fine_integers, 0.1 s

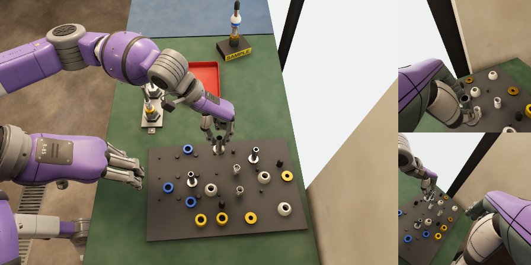R 417 -46 381, 0 0 -100, 100 0 0, 96, tips 15 -12 123, 21 106 124, 4 106 125, -13 107 122. L 649 93 170, -2 -34 -94, -98 17 -4, 4, tips 15 -32 124, 16 -58 126, 7 -45 63, -11 -43 56. Base. Camera 559 -249 806, 6 51 -86, 98 -18 -4
41749,-4597,38140,-22204,-22218,-50,9600,1494,-1204,12306,2111,10565,12424,395,10632,12532,-1254,10668,12163,64868,9305,16963,18482,-22061,3630,403,1515,-3222,12399,1594,-5764,12581,661,-4486,6277,-1069,-4299,5604,0,0,0

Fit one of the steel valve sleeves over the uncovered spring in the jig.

41747,-4619,38132,-22213,-22221,-41,9600,1492,-1200,12307,2113,10562,12425,393,10631,12533,-1256,10666,12164,61813,13999,18767,17193,-22809,3372,0,1612,-4357,12048,1781,-4581,12183,658,-4495,6274,-1077,-4310,5609,0,-9,-1
